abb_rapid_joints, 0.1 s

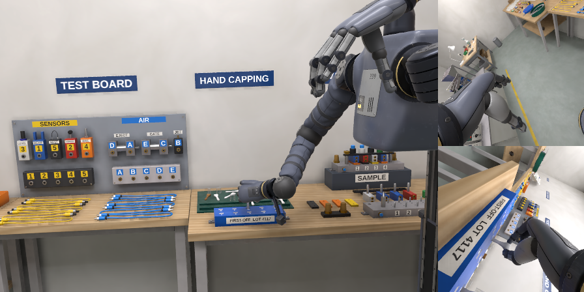R joints 20 48 -73 107 -31 -105 36, 400 -391 80, 0 -95 -31, 100 2 -5, 7, tips 16 29 125, 16 57 126, 7 45 63, -10 43 56, -22 42 50. L joints 68 122 -30 139 112 -73 29, 291 365 485, 0 0 -100, -100 0 0, 96, tips 15 12 123, 21 -106 124, 4 -106 125, -13 -107 122, -28 -104 102. Torso joints 808. Base. Camera 519 995 505, -2 -99 -17, -100 2 -4
T_ROB_R: MoveAbsJ [20.2,48.3,-73.2,107.2,-30.9,-105.4,36.4], vmax, fine, tool0;
T_ROB_R: g_MoveTo 7.3;
T_ROB_R: Set_thumb [16.3,29.1,124.8];
T_ROB_R: Set_index [15.9,57.4,125.7];
T_ROB_R: Set_middle [6.6,45.3,62.6];
T_ROB_R: Set_ring [-10.0,43.1,55.6];
T_ROB_R: Set_little [-21.9,42.1,50.5];
T_ROB_L: MoveAbsJ [68.0,122.0,-29.7,139.0,112.3,-73.4,29.2], vmax, fine, tool0;
T_ROB_L: g_MoveTo 96.0;
T_ROB_L: Set_thumb [15.0,12.0,123.1];
T_ROB_L: Set_index [21.1,-105.7,124.2];
T_ROB_L: Set_middle [4.0,-106.2,125.3];
T_ROB_L: Set_ring [-12.6,-106.9,121.5];
T_ROB_L: Set_little [-28.2,-104.4,102.2];
Set_torso [807.6];
Set_base [0.0,0.0,0.0];

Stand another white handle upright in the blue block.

T_ROB_R: MoveAbsJ [20.0,47.9,-73.2,106.2,-31.0,-104.8,36.9], vmax, fine, tool0;
T_ROB_R: g_MoveTo 0.0;
T_ROB_R: Set_thumb [18.0,43.9,120.7];
T_ROB_R: Set_index [17.8,45.5,121.6];
T_ROB_R: Set_ring [-10.1,43.4,55.5];
T_ROB_R: Set_little [-21.2,41.2,50.9];
